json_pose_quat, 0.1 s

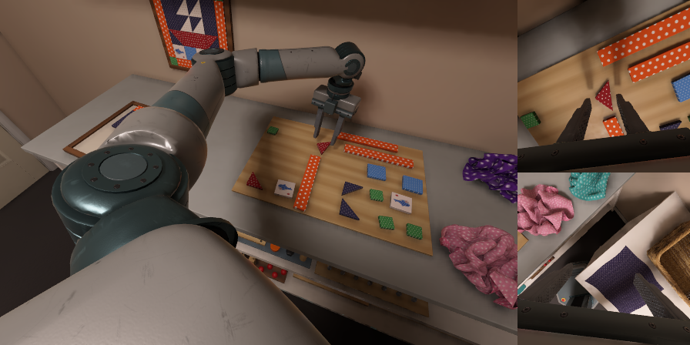R 452 -366 274, 0 0 -100, -32 -95 0, 128. L 644 393 54, -1 0 -100, 27 -96 0, 52. Base. Head 52 50. Camera 102 61 580, 39 51 -77, 79 -61 0
{"right": {"position": [0.452, -0.366, 0.274], "rotation": [0.001, -0.986, 0.164, -0.001], "gripper": 0.128}, "left": {"position": [0.644, 0.393, 0.054], "rotation": [0.000, 0.991, 0.135, -0.003], "gripper": 0.052}, "base": [0.000, 0.000, 0.000], "head": [0.911, 0.873]}

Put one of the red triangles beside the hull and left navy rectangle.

{"left": {"position": [0.645, 0.393, 0.048]}, "head": [0.910, 0.873]}
